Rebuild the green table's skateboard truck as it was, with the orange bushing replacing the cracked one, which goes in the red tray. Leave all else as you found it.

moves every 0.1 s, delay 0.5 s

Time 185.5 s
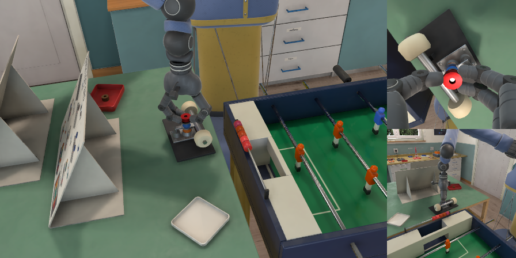C539 R478684491500600500414500552021t500477658i515519660m485521660e399547548

R500498501500549500500e494513499
R500498501501550500500
R500498501501550500500
R500498501500550500500e494514499
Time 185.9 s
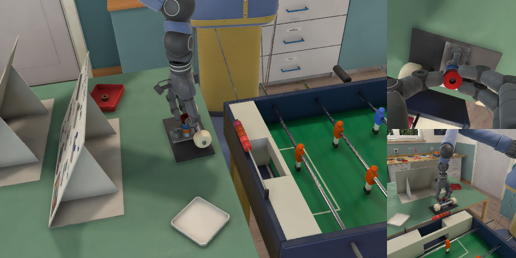C539 R478684490500600500473500596021t500477658i515519660m485521660e396553548

R500498502500549500500
R500498503500548500500e495511500
R500498502500548500500
R501498502500548500500e495511500
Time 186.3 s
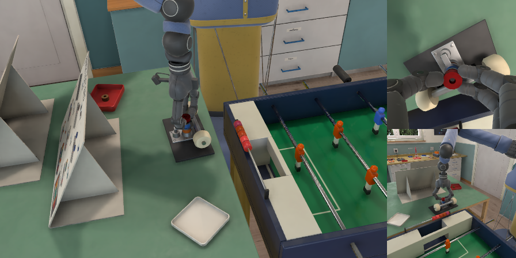C539 R478684491500600500545500589021t500477658i515519660m485521660e393559547

R501498502500547499500
R501498502500547500500e495511500
R501498502500547500500
R502498502500547500500e498509499
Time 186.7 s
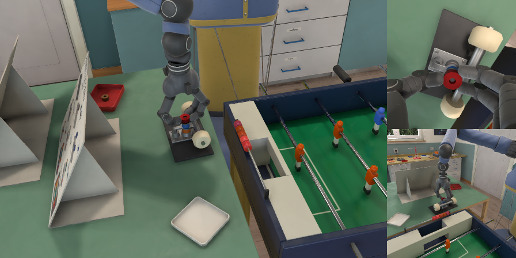C539 R477684491500600500593500536021t500477658i515519660m485521660e391564547

R502498502500547500500
R502498502500548500500
R502498502500547500500e496510500
R502498502500546499500
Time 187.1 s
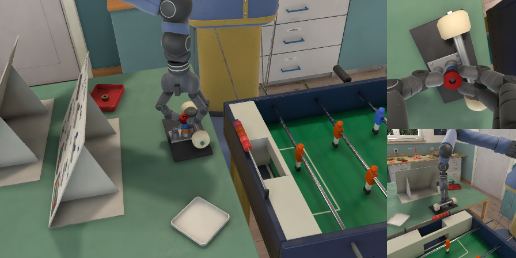C539 R477684491500600500594500466021t500477658i515519660m485521660e390568547

R502498501500540500500e501496500
R502498501500531500500e505481501
R502498501499517500500
hold
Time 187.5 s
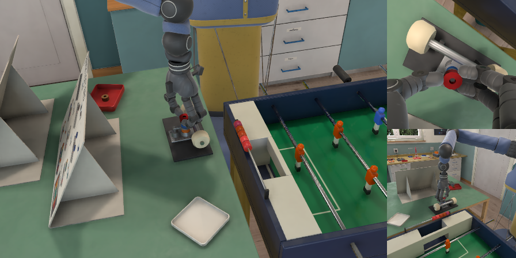C539 R478684492500600500549500413020t500477658i515519660m485521660e389572547

R500498501500501500500
hold
hold
Rt500506497i500495498m500494498e503492500
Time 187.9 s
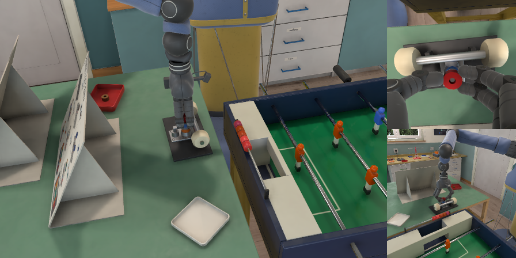C539 R478684492500600500497500400020t500477658i515519660m485521660e390567547

R501498501500499500500t500502499i500499499m500498499
Rt500499500i500501500m500501500e504491500
R501498501500499500500t500498500i500502500m500502500e503490501
R501498501500496500500t500497500i500503500m500503500e503493500
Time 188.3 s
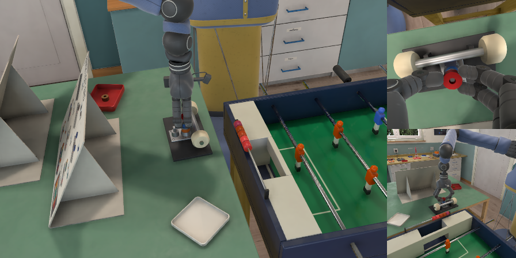C539 R478684492500600500496500400020t500477658i515519660m485521660e390568547

R501498501500491500500t500496500i500504500m500504500
R500498501499480500500
R500499501499469500500t500499500i500503500
R500499500500460501500e504492500
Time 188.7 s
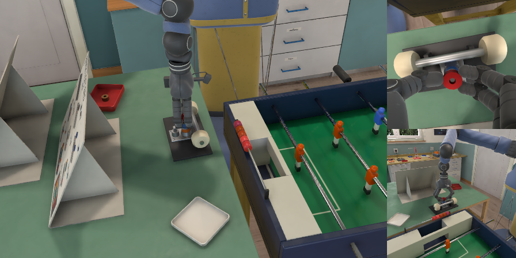C539 R478684492500600500497500400024t500475659i515521660m485522660e392562547

R500498500500454501500
R501498500500453501500i500501500
R500498500500455500500
R500499500500455500500
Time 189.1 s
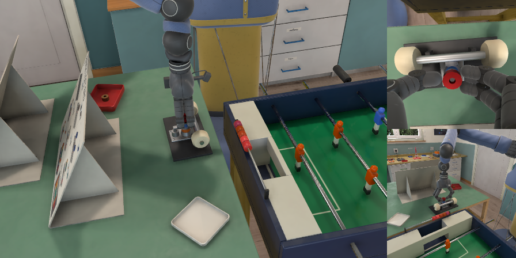C539 R478684492500600500519500402031t500472658i515525660m485526661e392561548

R500499500500454500500
R501499500500452501500e505492499
R501498499499451501500
R501498499499452500500e506488501
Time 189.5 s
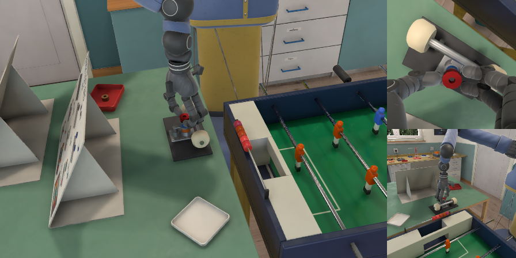C539 R478684492500600500576500435032t500472658i515526660m485526661e394557548

R501499500500452500500
R502498500500452501500
R502498500500451501500e508489499
R502499500500452500500
